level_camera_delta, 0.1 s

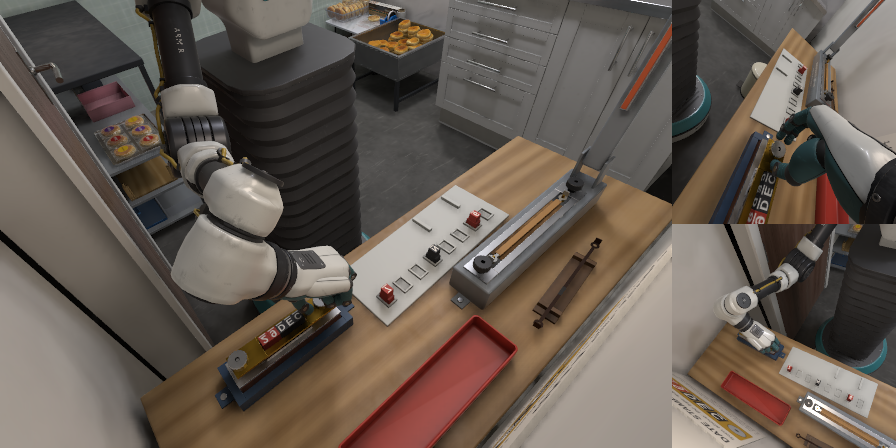R -58 474 291, 1 100 0, 82 0 57, 31, tips 15 24 124, 24 70 125, 7 70 125, -10 40 66, -22 39 59. Base. Camera 551, -6 73 68, 100 8 0

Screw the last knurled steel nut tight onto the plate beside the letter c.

R500500501500492501501t500500500i500500500r500501500l500500500 B500500500
